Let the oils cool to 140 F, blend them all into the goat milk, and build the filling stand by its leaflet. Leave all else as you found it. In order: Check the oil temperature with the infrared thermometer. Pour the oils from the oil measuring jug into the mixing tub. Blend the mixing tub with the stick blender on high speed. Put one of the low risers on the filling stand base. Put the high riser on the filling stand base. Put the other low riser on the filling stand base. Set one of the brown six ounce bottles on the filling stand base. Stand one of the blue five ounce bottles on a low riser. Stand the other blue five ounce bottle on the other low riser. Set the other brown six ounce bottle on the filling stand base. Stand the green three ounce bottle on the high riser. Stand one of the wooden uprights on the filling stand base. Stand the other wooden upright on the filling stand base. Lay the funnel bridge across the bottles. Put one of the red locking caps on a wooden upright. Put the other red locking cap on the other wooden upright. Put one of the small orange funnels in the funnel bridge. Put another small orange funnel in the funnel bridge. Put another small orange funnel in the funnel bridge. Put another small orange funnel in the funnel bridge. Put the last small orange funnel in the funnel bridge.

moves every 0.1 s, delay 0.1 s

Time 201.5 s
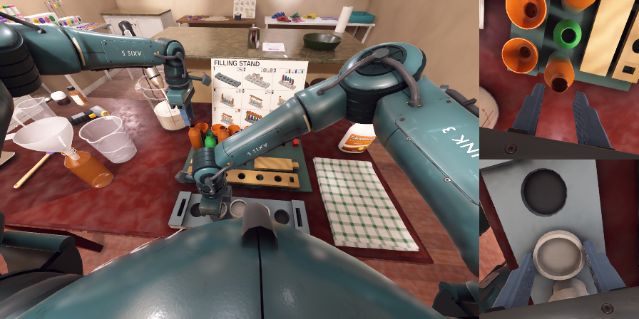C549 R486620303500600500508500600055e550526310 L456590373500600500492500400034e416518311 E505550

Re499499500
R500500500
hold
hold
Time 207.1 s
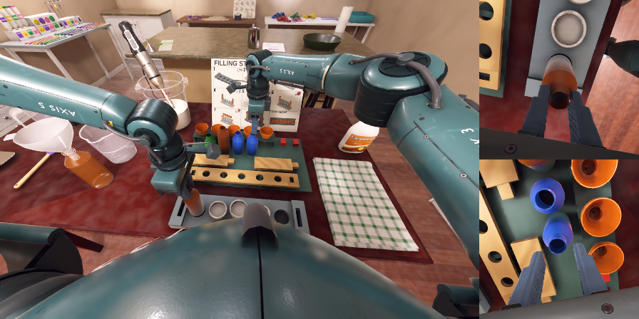C549 R514594370500600500509500600034e558529311 L468595302500600500491500400023e398512298 E505550

L500506500
L500505500
L500505500
hold
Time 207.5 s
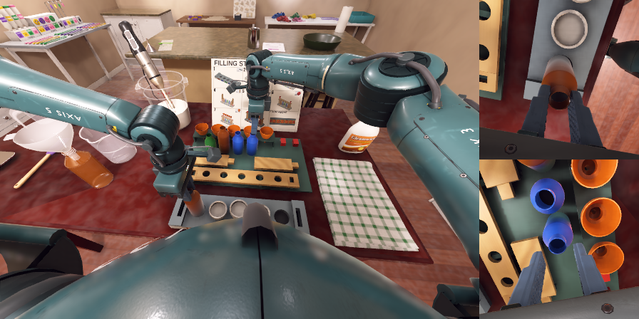C549 R514594370500600500509500600034e558529311 L468597302500600500491500400023e398512298 E505550

hold
L500500500
hold
hold
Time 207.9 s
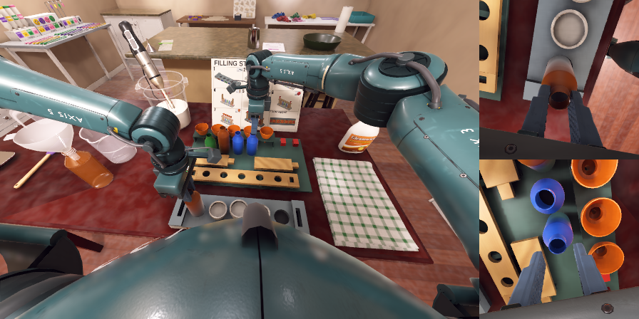C549 R514594370500600500509500600034e558529311 L468597302500600500491500400023e399513299 E505550

hold
hold
hold
R500504500
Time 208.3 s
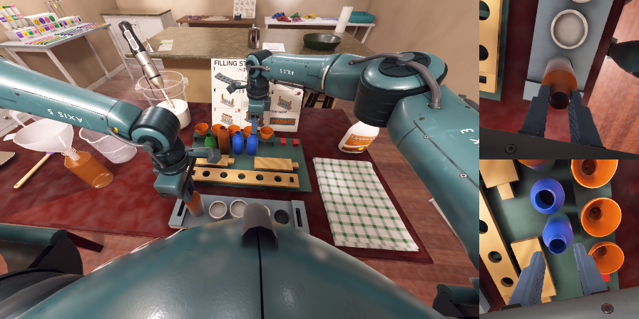C549 R514594370500600500509500600034e558529311 L468597302500600500491500400023e399513299 E505550

R500508500
R499514499
R499517499
R499516499
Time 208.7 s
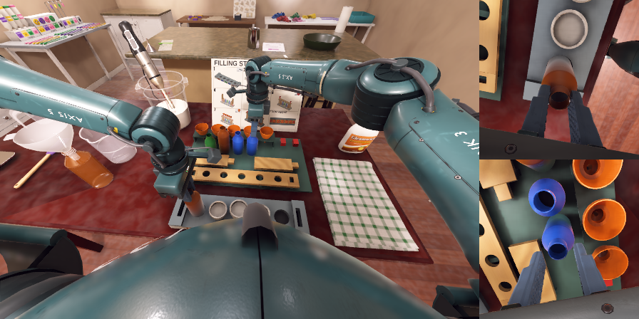C549 R514599370500600500509500600034e558531311 L468597302500600500491500400023e399513299 E505550

R500511499
R500505500
hold
hold
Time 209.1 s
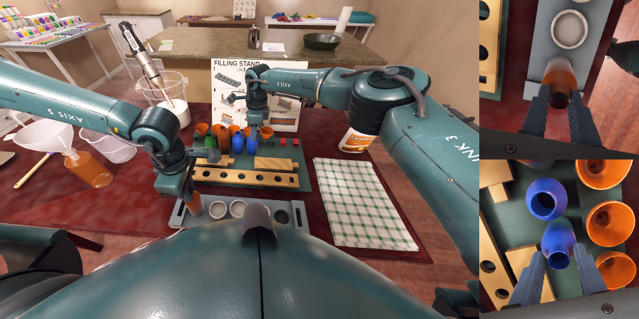C549 R514603370500600500509500600034e558533311 L468597302500600500491500400023e399513299 E505550

R500500500500500500486 L500500500500500500510
L500500500500500500509
hold
hold
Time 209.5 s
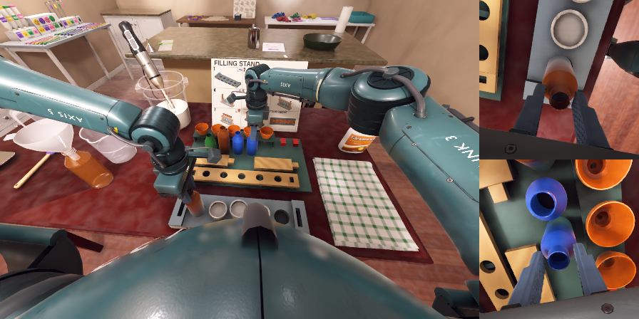C549 R514603370500600500509500600034e558533311 L468597302500600500491500400032e399513299 E505550

hold
hold
R500501499500500500495
hold
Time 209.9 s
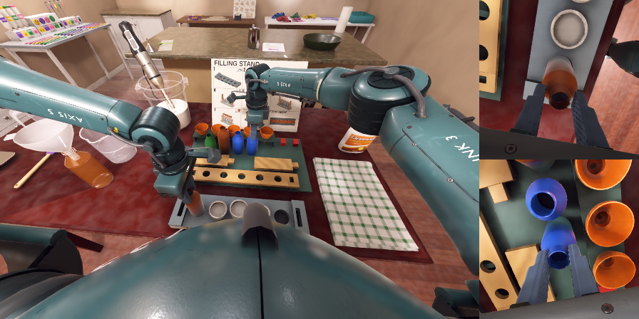C549 R514602370500600500509500600023e558533311 L468597302500600500491500400032e399513299 E505550

R500500500 L500499500
R500496499 L500495500
R502491498 L500490501
R507485493 L498485505
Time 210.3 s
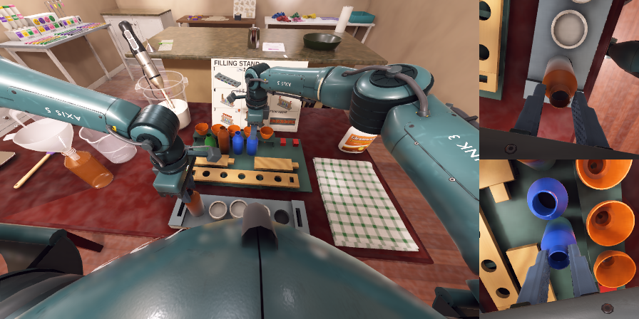C549 R514601370500600500509500600022e558533311 L468596302500600500491500400032e398512298 E505550

R512483485 L496483511500500500503
R519484475 L493486522
R525486466 L492490533
R527490459 L493497543
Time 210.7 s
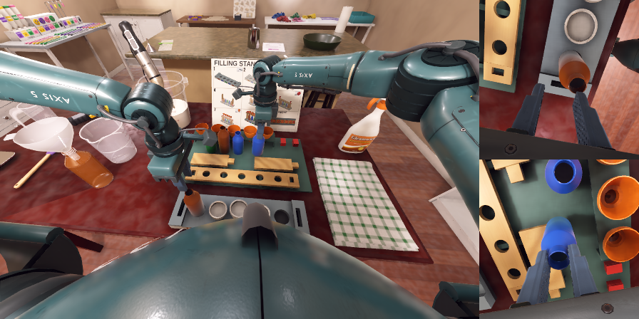C549 R521595362500600500509500600022e570525310 L466590310500600500492500400035e396511295 E505550

R526494454 L496503550e508503509
R521495450e540481480 L503506553e518502516
R515495448500500500500e533482480 L511506552e525504521
R507495446e526485482 L519505550e531506524
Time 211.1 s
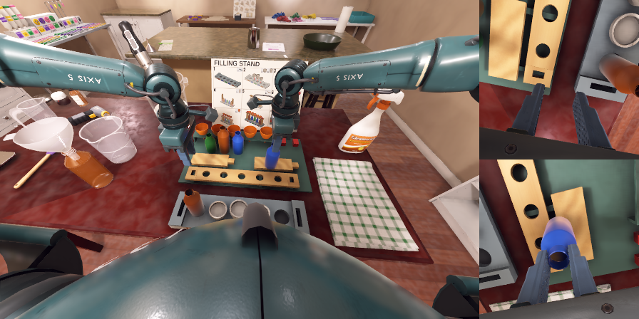C549 R531592341500600500509500600022e589517302 L465591331500600499492499400035e399512299 E505550

R500495447e517488486 L526505547e536506524
R491496448e507488491 L532505545e542508525
R484496449e498488497 L536505542e545510522
R478497453e489489502 L540505538
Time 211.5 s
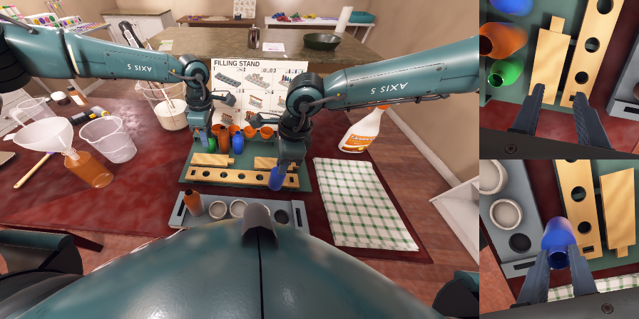C549 R530590318500600501509499600022e597511296 L477593351499600499492499400035e415516310 E505550

R475499459e482491506 L542505534501500499500
R477502468499499501500e481493507 L540505530
R482504478e483498507 L535504524
R489505488 L526503516
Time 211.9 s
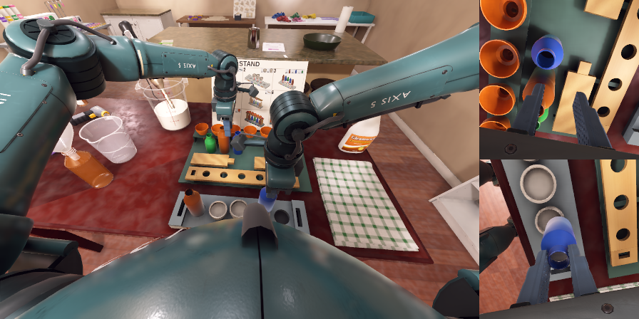C549 R521590302500600500508500600022e591506298 L494595365500600499492499400035e436522317 E505550

R495505494 L518502510
R498503498 L508501505
L503500502
hold
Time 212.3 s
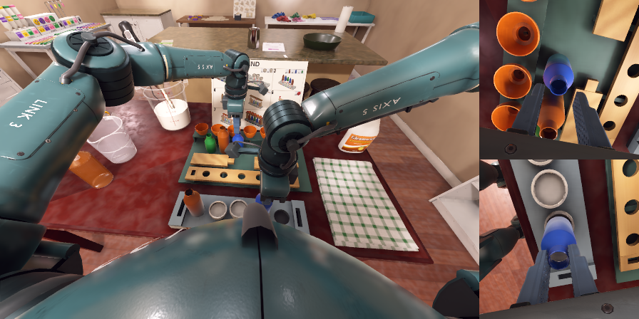C549 R518592300500600500508500600022e587507300 L500595369500600499492499400035e446525319 E505550

hold
hold
R500503500
R501505500
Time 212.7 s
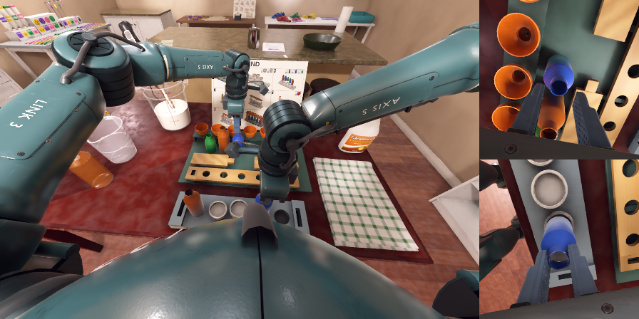C549 R518592300500600500508500600022e588507300 L500595369500600499492500400035e446525319 E505550

R501506500
R501505500
R500506500
R500506500
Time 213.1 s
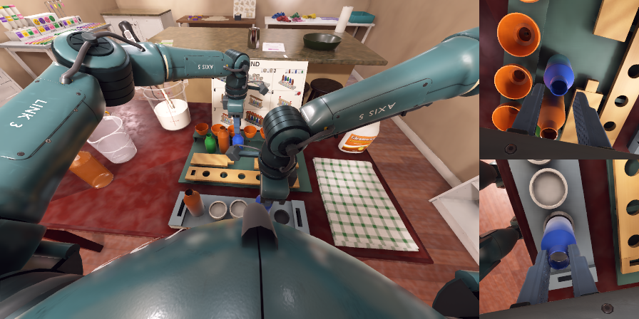C549 R519594300500600500508500600022e587508300 L500595369500600500492500400035e446525319 E505550

R500505500
R500505500
R500504500
hold
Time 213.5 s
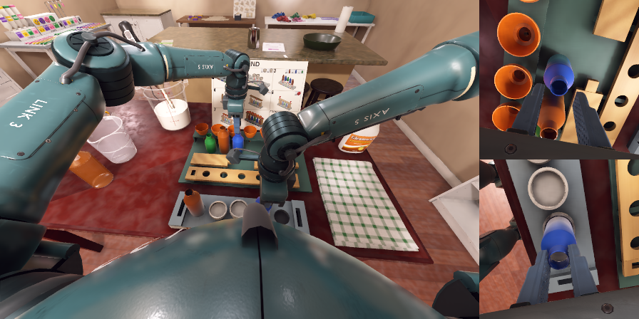C549 R519597300500600500508500600022e587510301 L500595369500600500492500400035e446525319 E505550

hold
L500504500
L500509500
L499515500
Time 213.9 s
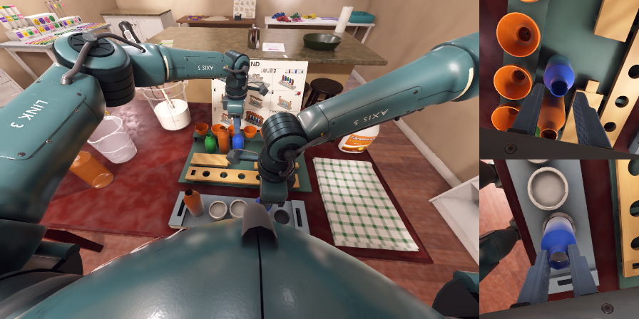C549 R519597300500600500508500600022e587510301 L500596369500600500492500400035e446526319 E505550

L499518500501500501500
L499516500
R500500500500500500510 L500511500500500500485
R500500500500500500509 L500506500
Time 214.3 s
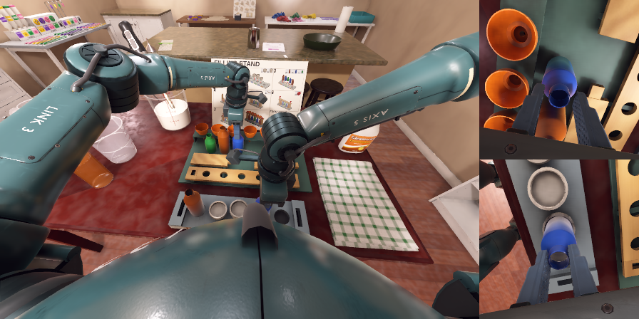C549 R519597300500600500508500600023e587510301 L500603369500600500492500400035e447529319 E505550

hold
hold
R500500500 L499501500
R500495500 L499497500
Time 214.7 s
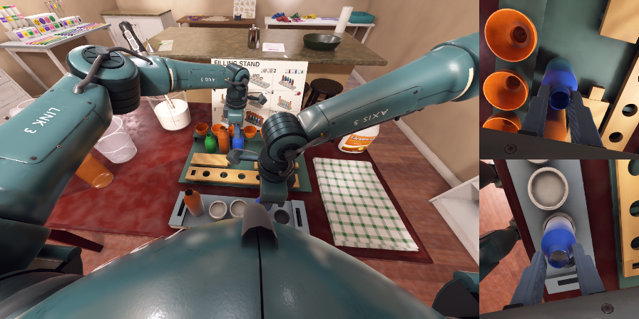C549 R519597300500600500508500600031e587510301 L500603370500600500492500400023e447530319 E505550

R500489501 L500490500500500500496
R504483504500501500500 L500479500
R510480508501503500503 L500469499
R519482516501505501500 L498459499
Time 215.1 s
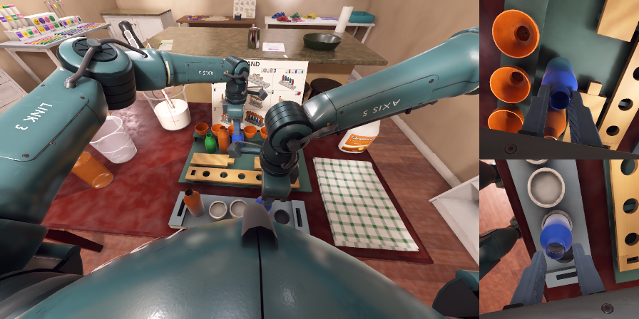C549 R521590302500600500510500599034e590507298 L500595369500600500492500400023e446525319 E505550

R526486525501507502500 L496452498
R529493536501510503500 L492448496
R527499545501512504500e522508489 L488449494
R517503551502513504500e509508497 L480455491
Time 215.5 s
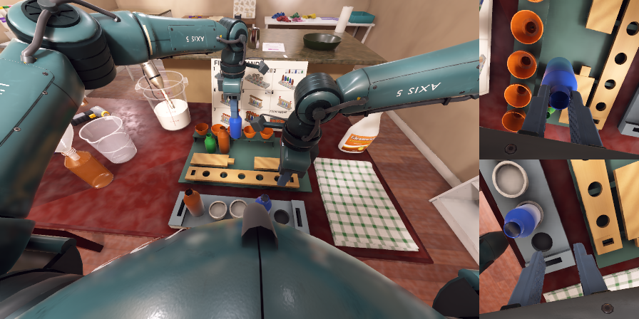C549 R531587314496600502522499598034e600508293 L497576368500600501492501400023e442517317 E505550

R504503554502513504500e495509507 L472464486e470476488
R489503554502513504500 L461477480e458480485
R477502553502513503500 L455488475e450487483
R466502548502512503500 L453498469e446494480
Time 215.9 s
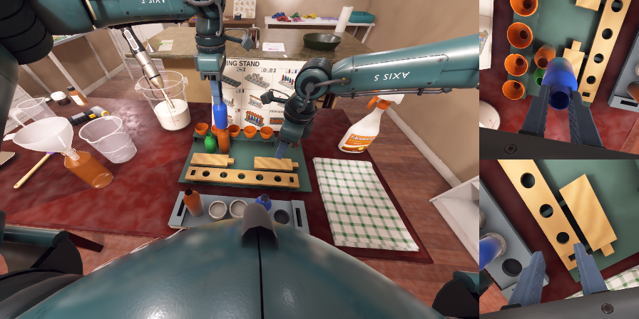C549 R530588337490599505540499591034e599512295 L483563361500600501492501400023e429507311 E505550

R458502545502510503500 L455502464499500500500e447497476
R454502541502509503500 L462504458e452499473
R451502538502509503500 L469504454499500500500e457501472
R449502535502508503500 L482503450e466501475
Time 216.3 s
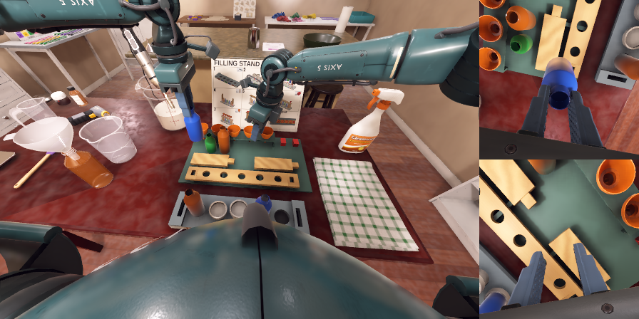C549 R510588358487599510555499583034e575518307 L464563342500600501492501400023e402505297 E505550

R447502532502507502500 L495503447e476500480
R452502527501506502500 L510504447e489496488
R459502522501505502500 L522504449e501492496
R470501516 L531508453e513490505
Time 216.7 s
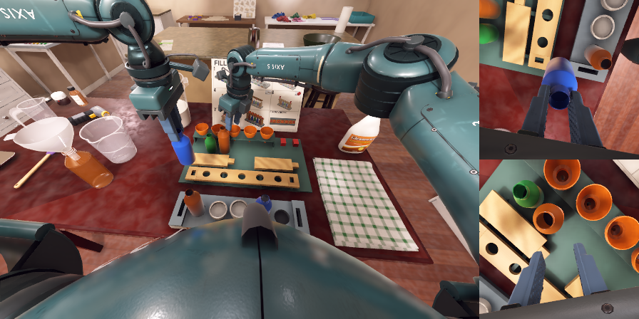C549 R493589369485598512562500578034e556524310 L465565322500600501492501400023e396505292 E505550

R480501510501502501500 L534514459e522490512
R489501505 L533525467e527494518
L530534474e530499522
R499500500 L523540482e529505522
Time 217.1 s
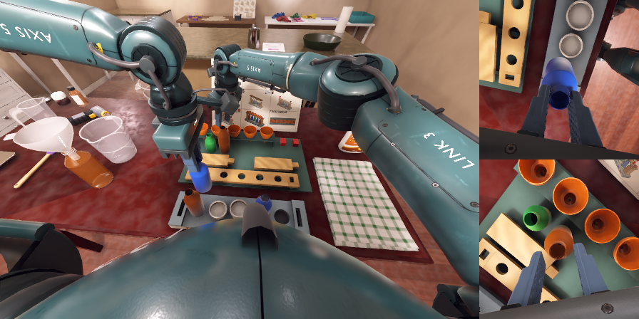C549 R485589373484598513564500577034e542529309 L478573306499600501492501400023e404500296 E505550

L516541488
L510536493
L505527496500500500500
L502518498
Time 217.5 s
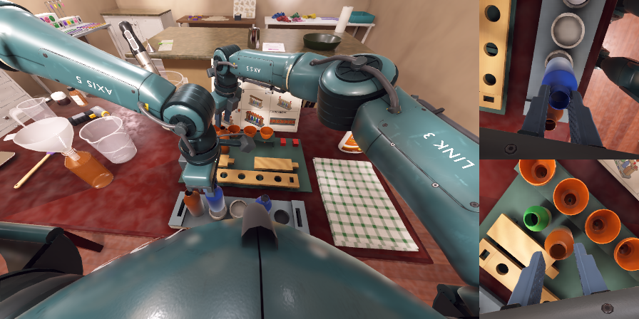C549 R485589373484598513564500577034e542529308 L485589301500600500492500400023e414504305 E505550

L501511499
hold
L499501501
hold
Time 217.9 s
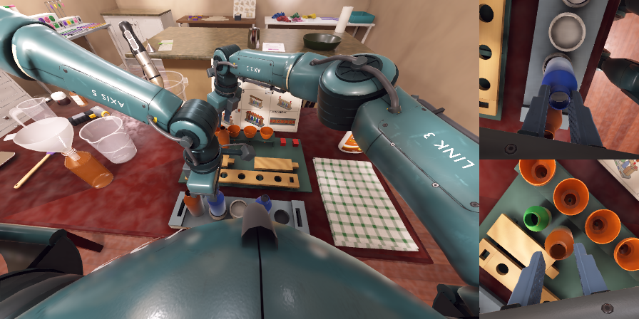C549 R485589373484598513564500577034e542529309 L485593300500600500491500400023e417507307 E505550

L500500500
hold
L499501501
L498502502
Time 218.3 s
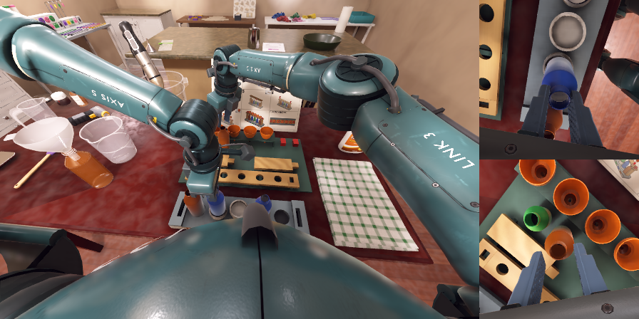C549 R485589373484598513564500577034e542529309 L485593300500600500491500400023e416507307 E505550

L499502502
L500502501
L500504500
L499505500
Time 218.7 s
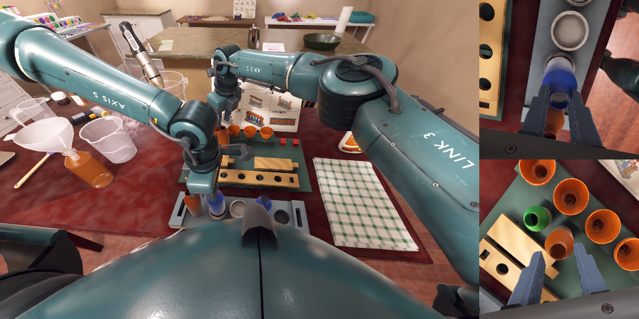C549 R485589373484598513564500577034e542529309 L484594301500600500491500400023e416507307 E505550

L499505500
L500506500
L500506500
L500504500
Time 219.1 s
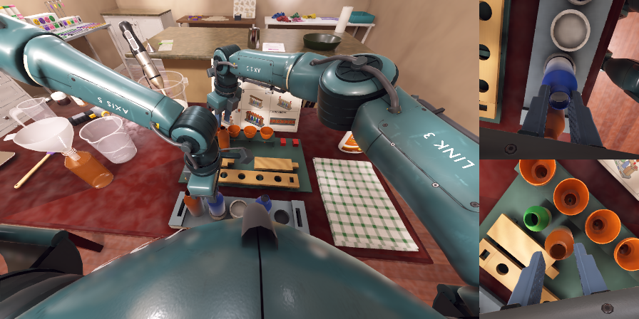C549 R485589373484598513564500577034e542529309 L484597301500600500491500400023e416509308 E505550

hold
hold
R500503500
R499507499
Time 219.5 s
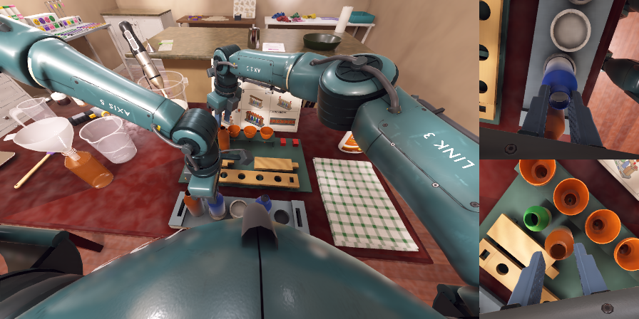C549 R485589373484598513564500577034e542529309 L484597301500600500491500400023e417509308 E505550

R499513499
R499517499
R500517499
R500513499
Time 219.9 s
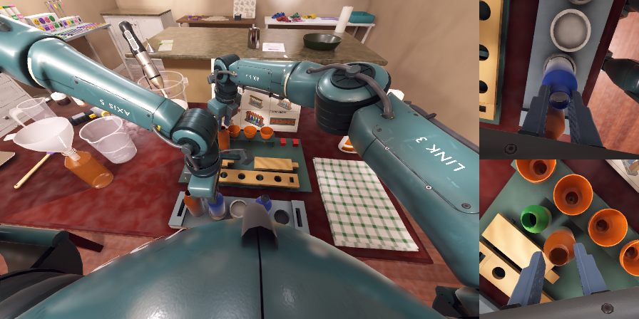C549 R485595372484598513564500577034e542532309 L484597301500600500491500400023e417509308 E505550

R500506500
hold
hold
R500500500500500500485 L500500500500500500510
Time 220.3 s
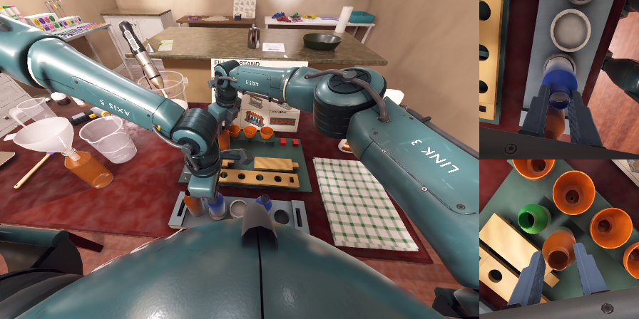C549 R485598372484598513564500577034e542533309 L484597301500600500491500400023e417509308 E505550

L500500500500500500509
hold
hold
R500498500 L500497500
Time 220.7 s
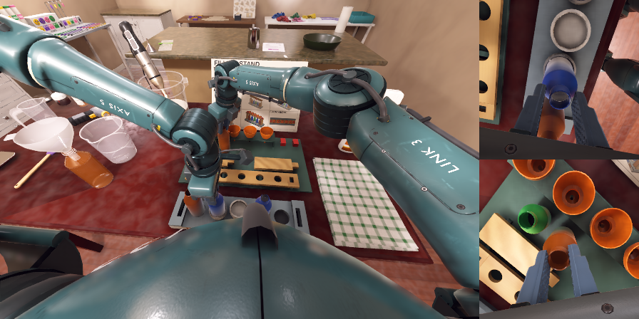C549 R485598372484598513564500577023e542533309 L484597301500600500491500400032e417509308 E505550

R501494499500500500496 L500493500
R505488496500499500500 L498488502
R512484491500498500500 L495484505
R522484485500496500500 L489484512500500500503e484494489
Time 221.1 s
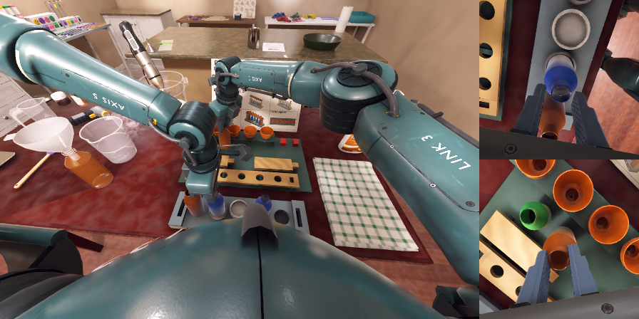C549 R486594371484598513563500577023e544531309 L484594302500600500491500400032e416508307 E505550

R531487477500495500500 L481488520e477497486
R537490470500494501500 L474494529e473504486
R541495466500492500500 L469501537e473510487
R542498464500491500500 L469506542e478513491
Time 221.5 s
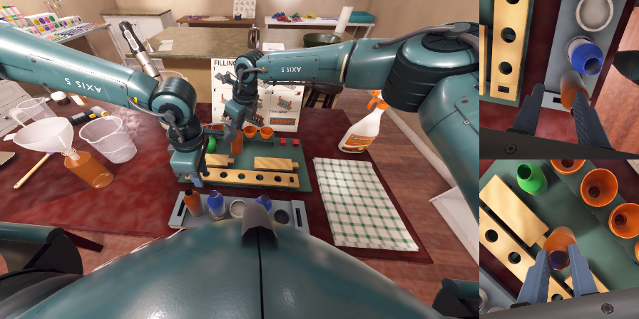C549 R503589359483598513556499583023e571519308 L473589314500600500492500400035e403508300 E505550

R542499462499491500500 L471508545e485513495
R540499460499491500500 L476509547e494511500
R538500458499490499500 L481509549e502510505
R535500456500489499500 L488509552e510509511
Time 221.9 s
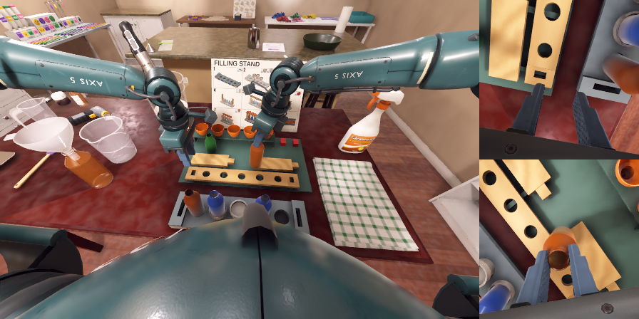C549 R520589342481598510544499590023e593515300 L462593334500600499492499400035e399514300 E505550

R532500454500489500500 L496509552
R528500451499488500500 L504509552
R523499448499487499500 L512510551
R516500448500487499500e524497476 L518509547
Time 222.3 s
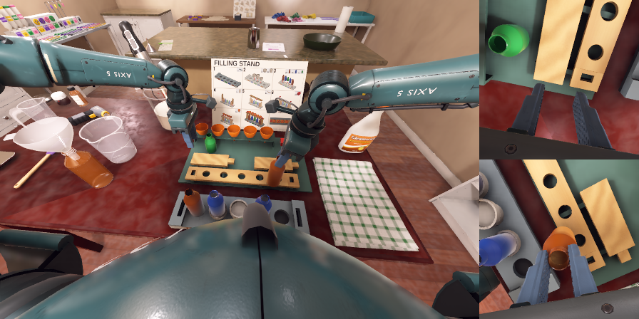C549 R531588323480598507530500595023e606514291 L462596354500600499492499400035e406518306 E505550

R509502450500488500500e518496480 L520507540
R503504455499489500500e512500487 L519505530
R500505465499491500500 L515504520
R498506477499494500500 L510502511
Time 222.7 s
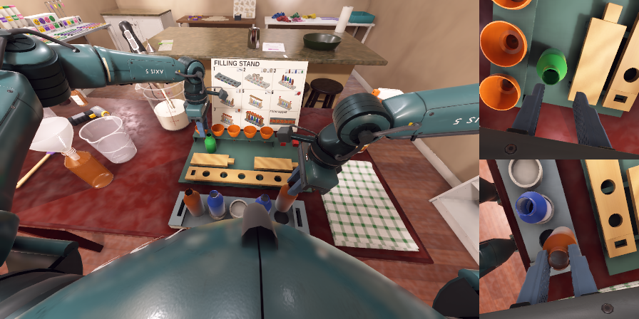C549 R535589303479598503513499599023e615513283 L469599370500600499492499400035e421523314 E505550

R498506489500497500500 L505500504501500500500
R499505496
L500500500
hold
